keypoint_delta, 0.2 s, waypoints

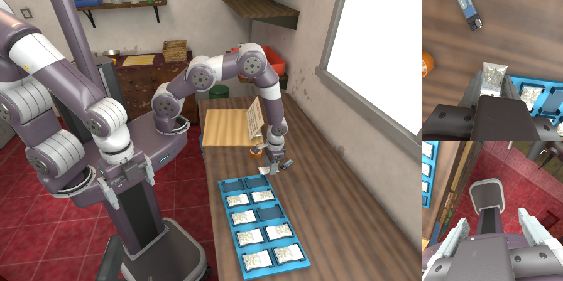R -223 461 394, 0 100 0, -69 0 -72, 94. L 230 720 720, 0 100 0, 14 0 -99, 38. Base. Camera 785, -3 61 79, 100 4 0

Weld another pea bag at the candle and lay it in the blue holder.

R500500500500500500500500500 L493500447500500503501501492
